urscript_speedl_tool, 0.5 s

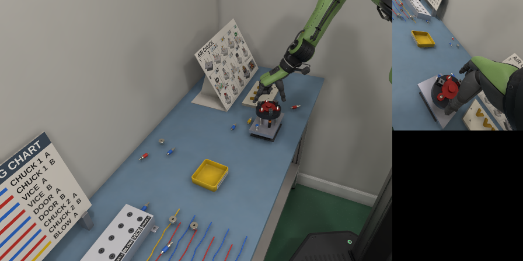R 236 740 1033, -1 100 -1, -100 -1 -1, 69, tips 15 -11 123, 15 103 125, 6 43 74, -10 41 66. Base. Camera 898, -4 65 76, 100 7 0

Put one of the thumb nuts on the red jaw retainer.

speedl(in_tool([-0.034, 0.038, -0.073, -0.13, -0.38, 0.26]), a=5)
rq_move(162)
set_thumb([0.001, 0.036, 0.000])
set_index([0.002, -0.037, 0.002])
set_middle([0.000, 0.000, 0.000])
set_ring([0.000, 0.000, 0.000])
set_base([0.000, 0.000, 0.000])
